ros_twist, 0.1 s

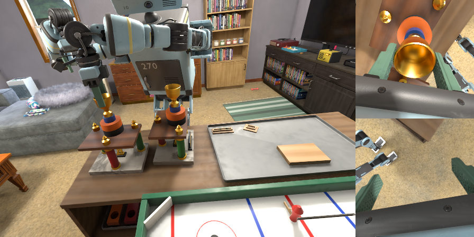R 361 -266 1140, 12 23 -97, 88 -47 0, 110. L 575 -43 1073, 0 0 -100, -90 -45 0, 57. Base. Camera 1039 363 1301, -82 -25 -52, -23 97 -10

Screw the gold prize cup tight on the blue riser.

right_twist: {linear: {x: 0.000, y: 0.000, z: 0.000}, angular: {x: 0.00, y: 0.00, z: 0.00}}
right_gripper: {position: 0.110}
left_twist: {linear: {x: 0.000, y: 0.000, z: 0.000}, angular: {x: 0.00, y: 0.00, z: -0.79}}
left_gripper: {position: 0.056}
cmd_vel: {linear: {x: 0.000, y: 0.000}, angular: {z: 0.00}}
